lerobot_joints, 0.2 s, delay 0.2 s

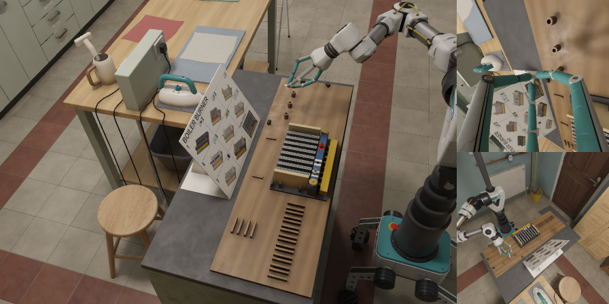R joints 86 60 -78 136 54 -79 -61, 622 -170 151, 64 13 -76, -60 70 -39, 11, tips 0 -9 197, 12 5 198, -12 5 199. Torso joints 295. Base. Camera 321 1094 1202, 29 -60 -74, -93 -36 -7
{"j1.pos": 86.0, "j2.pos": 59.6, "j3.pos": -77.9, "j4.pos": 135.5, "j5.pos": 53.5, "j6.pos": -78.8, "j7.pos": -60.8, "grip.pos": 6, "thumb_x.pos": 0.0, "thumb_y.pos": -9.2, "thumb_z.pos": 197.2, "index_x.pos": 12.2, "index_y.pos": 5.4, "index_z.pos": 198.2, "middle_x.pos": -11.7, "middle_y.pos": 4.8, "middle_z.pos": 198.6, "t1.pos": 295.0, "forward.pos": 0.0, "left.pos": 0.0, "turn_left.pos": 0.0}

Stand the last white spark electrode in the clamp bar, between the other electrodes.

{"j1.pos": 84.8, "j2.pos": 47.2, "j3.pos": -76.1, "j4.pos": 139.5, "j5.pos": 52.1, "j6.pos": -95.7, "j7.pos": -14.4, "grip.pos": 0, "thumb_x.pos": 0.0, "thumb_y.pos": -5.5, "thumb_z.pos": 196.2, "index_x.pos": 1.4, "index_y.pos": 3.0, "index_z.pos": 194.4, "middle_x.pos": -0.7, "middle_y.pos": 2.9, "middle_z.pos": 194.6, "t1.pos": 294.9, "forward.pos": 0.0, "left.pos": -0.1, "turn_left.pos": 0.0}
